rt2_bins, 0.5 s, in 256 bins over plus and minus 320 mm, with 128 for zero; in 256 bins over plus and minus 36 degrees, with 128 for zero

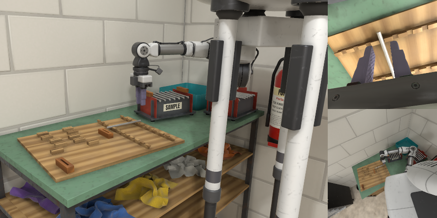R 597 195 117, 0 0 -100, -99 -13 0, 26. Base. Camera -523 687 413, 85 -46 -26, -47 -88 2

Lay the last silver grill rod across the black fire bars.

0 128 138 119 128 127 141 195 128 128 128
